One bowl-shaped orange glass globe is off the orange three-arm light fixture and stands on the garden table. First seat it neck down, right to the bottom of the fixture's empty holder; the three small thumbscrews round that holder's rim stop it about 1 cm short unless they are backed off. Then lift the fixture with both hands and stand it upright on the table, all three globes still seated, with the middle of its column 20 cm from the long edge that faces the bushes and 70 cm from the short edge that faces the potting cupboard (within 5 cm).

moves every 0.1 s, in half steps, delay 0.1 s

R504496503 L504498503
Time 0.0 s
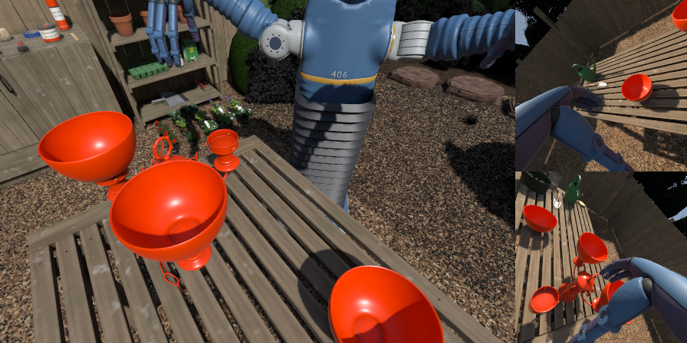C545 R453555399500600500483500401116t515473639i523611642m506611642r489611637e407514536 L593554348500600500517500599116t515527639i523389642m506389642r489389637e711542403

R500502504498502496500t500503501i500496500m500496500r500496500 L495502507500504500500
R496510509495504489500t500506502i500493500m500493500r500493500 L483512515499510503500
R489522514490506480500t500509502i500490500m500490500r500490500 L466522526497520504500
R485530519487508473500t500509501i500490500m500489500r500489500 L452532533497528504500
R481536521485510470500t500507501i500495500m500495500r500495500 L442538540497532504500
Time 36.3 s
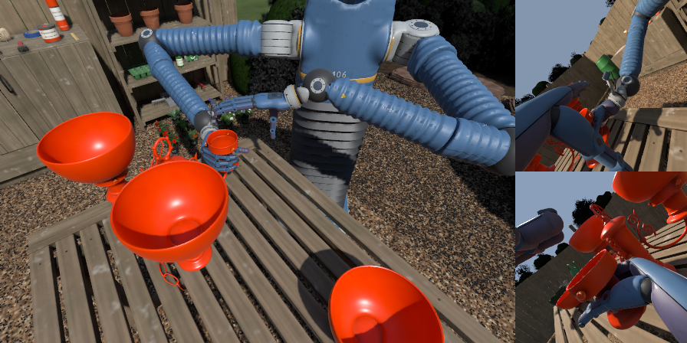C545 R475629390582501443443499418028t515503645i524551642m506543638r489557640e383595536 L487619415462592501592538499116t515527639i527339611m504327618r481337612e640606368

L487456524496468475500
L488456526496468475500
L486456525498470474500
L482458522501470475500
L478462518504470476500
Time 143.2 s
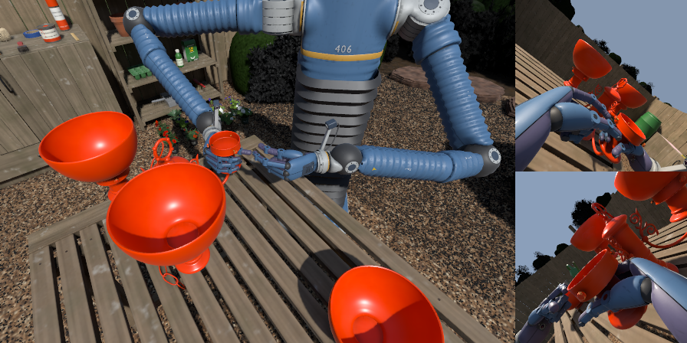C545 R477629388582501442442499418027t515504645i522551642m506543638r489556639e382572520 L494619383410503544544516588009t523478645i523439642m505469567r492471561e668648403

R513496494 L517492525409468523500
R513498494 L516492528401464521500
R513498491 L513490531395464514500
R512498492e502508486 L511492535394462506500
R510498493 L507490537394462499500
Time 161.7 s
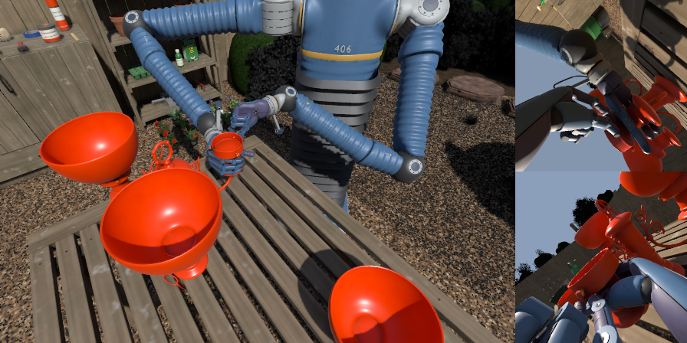C545 R480628384583502444444499417022t520510647i524551641m506543638r490554638e382574516 L477618401472504404595518473000t523472644i527450644m505469567r492471561e622671421

L508484503525500568500e488588638
L508482503524500571500e477580650
L510484502524500571500e474562636
L509490500525498568500e479534587
L507496501526498565500e486510530
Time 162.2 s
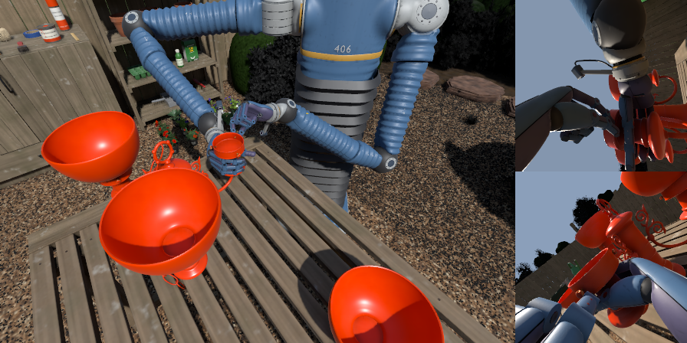C545 R481628385583502444444499417024t518508646i524552641m506543638r490554637e382574515 L478617401468510406566573485000t523472644i524456642m505469567r492471561e618689453

L507496496527498567500e488496495
L507500496527498567500e486492480
L507502496527498567500e479490481
Rt502514501 L506504495529498566500e475484468
L504506496529498566500e473472451
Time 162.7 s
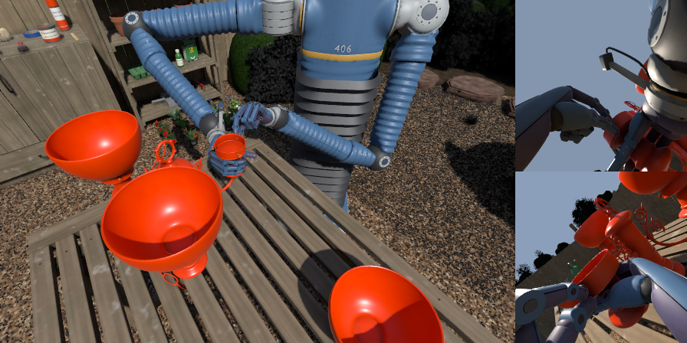C545 R481629384582501443443499418024t516508646i523551641m506543638r490554637e382574514 L479617401461512409513599507000t523472644i524455642m505469567r492471561e614687450

L504506496530498565500e468466440
L504508496530498565500e464462442
L504508496530498564500e458462447
L503508496530498564500e455462451
L503510496532498564500e451462455
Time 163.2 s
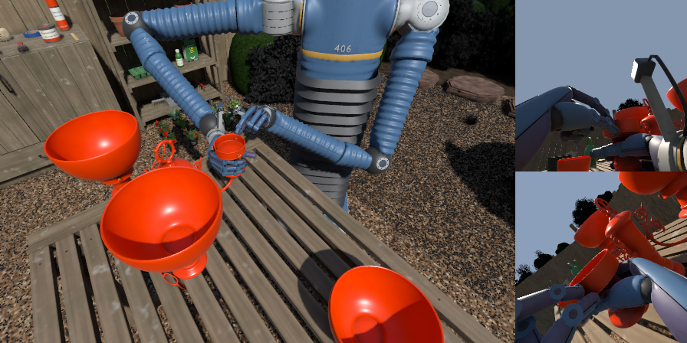C545 R481629384583501444444499417024t517508646i523551641m506543638r490554637e382574514 L478618401454509412457585531000t523472644i524454642m505469567r492471561e606678436

Rt502514501 L501510497532498564500e451460460
L500510496531498563500e453464472
L499512498531498563500e453486504
L499512498532498564500e456494515
L499512498534498564500e458502528
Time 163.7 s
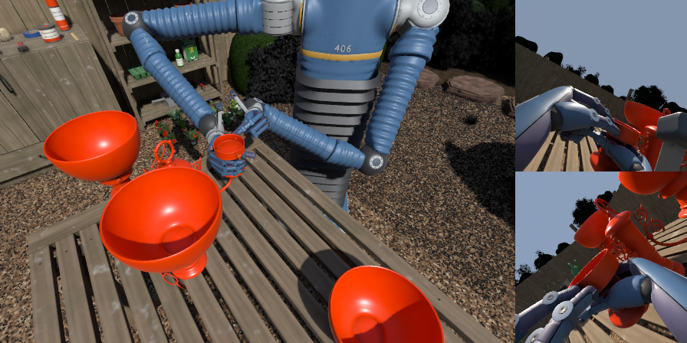C545 R480629384583501444444499417024t517508646i523551641m506543638r490554637e382574515 L478618402449503414420536548000t523472644i525452643m505469567r492471561e595672432

Rt503514501 L496510497533498562500e462498523
L496510500530500561500e465506533
L496510500525500550500e473504522
L497508499521500537500e479498508
L497506499513500518500e487492497
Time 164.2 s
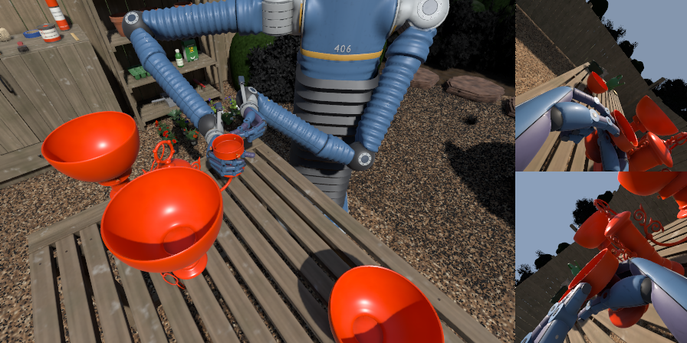C545 R480629385583501444444499417023t518509646i523551641m506543638r490554637e382574515 L477619402450496414416480550000t523472644i525452643m505469567r492471561e588672437

hold
Lt499498500
Lt499497500
hold
Lt499506500i501490500
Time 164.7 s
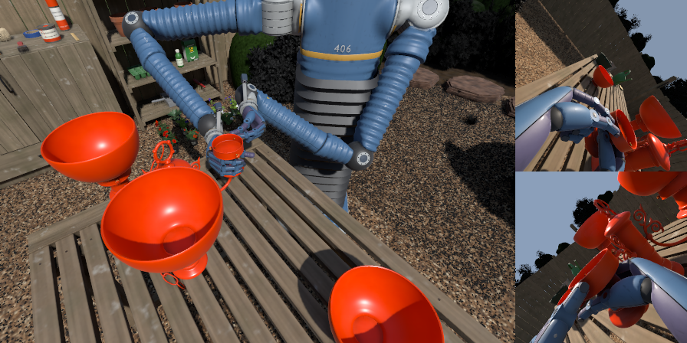C545 R480629385583500444444499417023t518509646i523551641m506543638r490554637e382574515 L477619402450496413417474549000t523472644i525452643m505469567r492471561e588672437

Lt499512500i499491500
Lt499517500i498491500
Lt500508500i498490500
Lt501498500i500488501
L503500501500500500500t501493500i503487502
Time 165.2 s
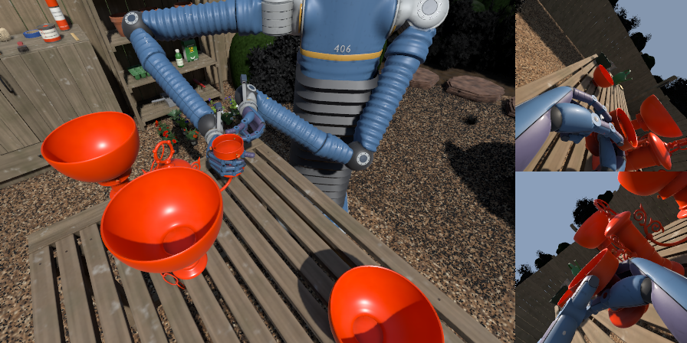C545 R480629384583500444444499417023t518509646i523551641m506543638r490554637e382574515 L476620401450497414417474549016t522485645i523439642m505469567r492471561e588672437

Lt501494500i505494502
Li501503500
Lt500498500i498506499
Rt503513501r499497499 Li497506498
hold
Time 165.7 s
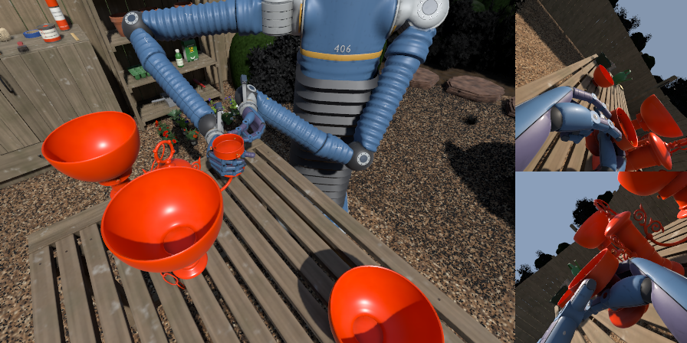C545 R480629385583500444444499417023t518509646i523551641m506543638r490554637e382574515 L477620401450497414417474549010t523478645i524438643m505469567r492471561e588672436

Li498503499
Li498503499
Li498503499
L503498501494500487500
L504496500487500470500i500502500
L506494499478500446500i502501501e520462432
L508494498467502425500i503499501e530458422
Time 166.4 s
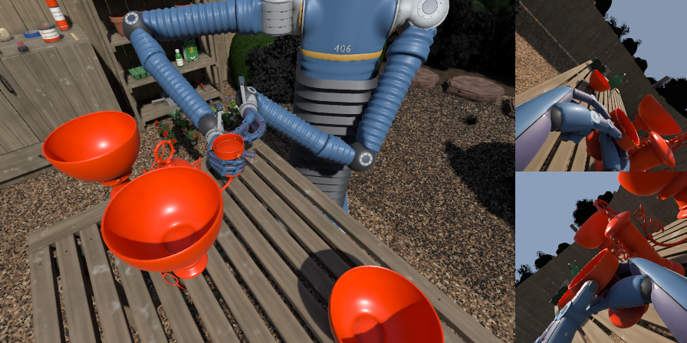C545 R480629385583500444444499417023t518509646i523551641m506543638r490554637e382574515 L477620402450500414414496550008t523478645i522441642m505469567r492471561e590668429

L508492498461502412500i502498501e539468436
L506492499458500407500i501496501e546486457
L504490500458500407500i500496500e550494470
L504490500458500407500i499496500e554480455
L503490501458502407500i498497500e558478455
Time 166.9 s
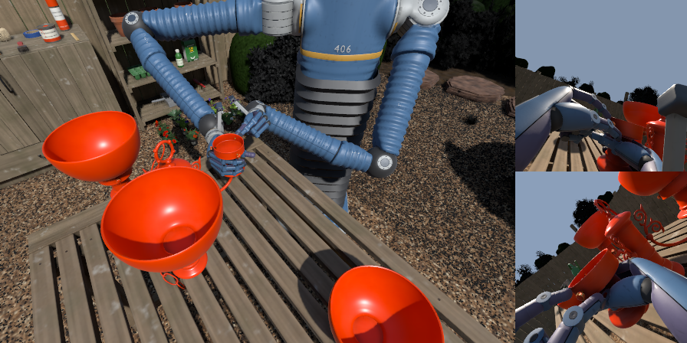C545 R480629385583500444444499417023t519509646i523551641m506543638r490554637e382574515 L479619401454509412445575537010t523478645i524436643m505469567r492471561e603662416

L503490501458502407500i499501500e558468446
L502490504460502406500i500503500e553446431
L501488502460502406500e545418415
L499488503458502407500e538404414
L497490504458502407500e529396419
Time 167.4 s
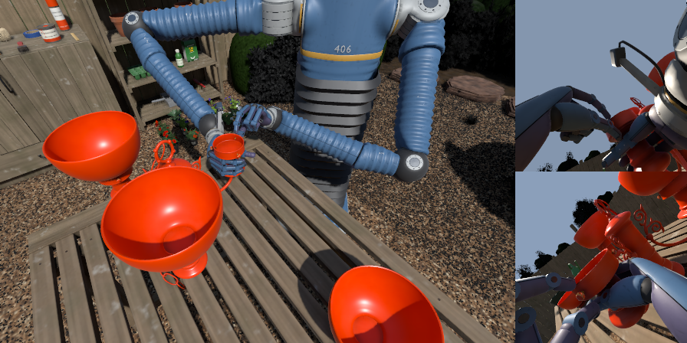C545 R480629385583500444444499417023t519509646i523551641m506543638r490554637e382574515 L479617401463512408524597503009t523478645i523438642m505469567r492471561e616646398

L497492504460502406500e520388423
L496492504460502406500e506378428
L496494504461502408500e494366434
L494496505462500407500i500504498e479356441
L496494504462500405500i500504498e464344451
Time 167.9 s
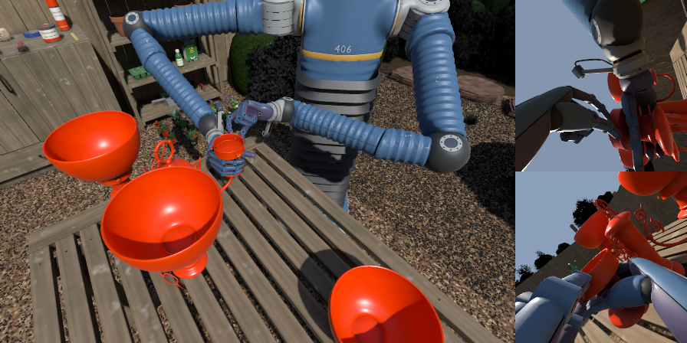C545 R480629385583500444444499417023t519509646i523551641m506543638r490554637e382574515 L478616401471504405587543475009t523478645i523439642m505469567r492471561e617613379

L496496504462500405500i500502499e452336462
L496498504461500408500i500499501e438330475
L496500504462500407500
L499502503462498407500e428370507
L499500503462498407500e444448513
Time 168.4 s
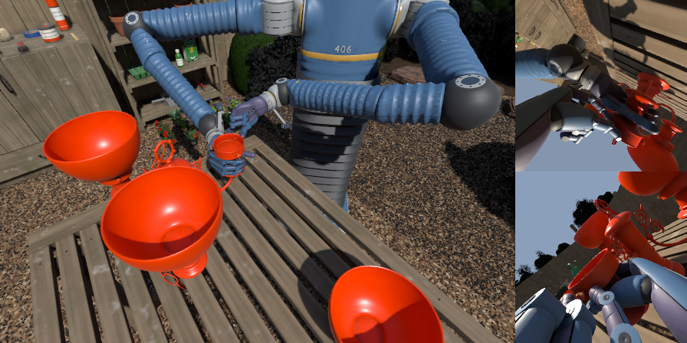C545 R480629385583500444444499417023t519509646i523551641m506543638r490554637e382575515 L476616402470493405586454476009t523478645i523439642m505469567r492471561e602572374

L501502502462498407500i500499500e456530515
L502506499462498407500e459574516
L502506499460500406500e454584521
L501504502460500406500e447592529
L501502502464498419500e453582530
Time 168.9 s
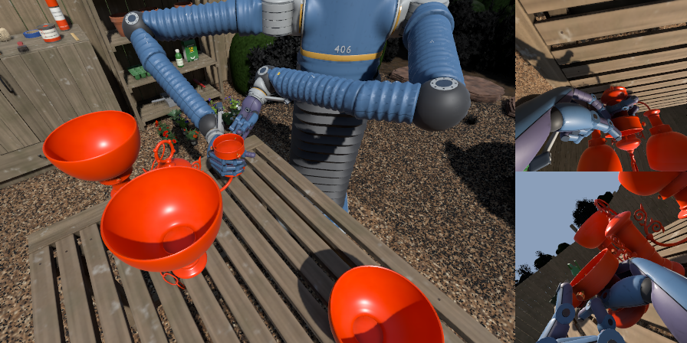C545 R480629385582501443443499418023t519509646i523551641m506543638r490554637e382575515 L475618402462488408521402504009t523478645i523438642m505469567r492471561e592586379

L504502503471498438500e463562525
L504498503483498462500e475540517
L504498503492498484500
hold
L503496501498500501500
